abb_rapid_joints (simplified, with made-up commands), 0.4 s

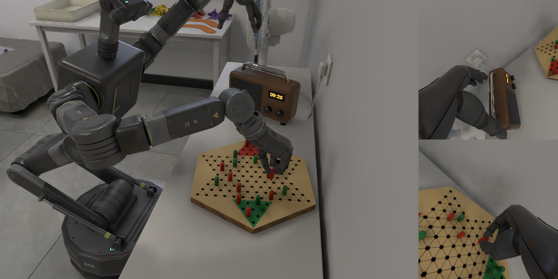R joints 123 41 -95 76 85 -64 25, 702 -234 82, 0 0 -100, 98 21 0, 0, tips 15 37 124, 16 58 125, 7 44 67, -10 40 59, -21 40 53. L joints 154 33 -85 87 98 -100 55, 512 137 330, 0 0 -100, -100 0 0, 96, tips 15 12 123, 21 -106 124, 4 -106 125, -13 -107 122, -28 -104 102. Torso joints 105. Base. Camera 734 -895 625, -24 78 -57, 96 29 0
T_ROB_R: MoveAbsJ [123.1,41.4,-94.7,76.1,85.1,-64.3,25.3], v10, fine, tool0;
T_ROB_R: g_MoveTo 0.0;
T_ROB_R: Set_thumb [15.3,36.5,124.3];
T_ROB_R: Set_index [15.8,58.3,125.0];
T_ROB_R: Set_middle [6.7,44.0,67.0];
T_ROB_R: Set_ring [-10.0,40.1,59.2];
T_ROB_R: Set_little [-21.2,39.9,53.4];
T_ROB_L: MoveAbsJ [153.9,33.0,-85.4,87.0,97.7,-100.2,55.0], v10, fine, tool0;
T_ROB_L: g_MoveTo 96.0;
T_ROB_L: Set_thumb [15.1,12.0,123.1];
T_ROB_L: Set_index [21.1,-105.6,124.2];
T_ROB_L: Set_middle [4.0,-106.2,125.3];
T_ROB_L: Set_ring [-12.5,-106.9,121.5];
T_ROB_L: Set_little [-28.1,-104.4,102.2];
Set_torso [105.0];
Set_base [0.0,0.0,0.0];

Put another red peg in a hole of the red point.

T_ROB_R: MoveAbsJ [125.1,39.5,-94.1,83.9,82.3,-67.6,35.4], v150, fine, tool0;
T_ROB_R: Set_thumb [16.1,46.9,120.6];
T_ROB_R: Set_index [17.5,48.1,121.4];
T_ROB_R: Set_middle [6.7,44.0,63.5];
T_ROB_R: Set_ring [-9.9,41.5,56.7];
T_ROB_R: Set_little [-21.0,40.4,51.6];
T_ROB_L: MoveAbsJ [153.9,33.1,-85.4,87.0,97.7,-100.2,55.0], v10, fine, tool0;
Set_base [-0.2,0.0,0.0];
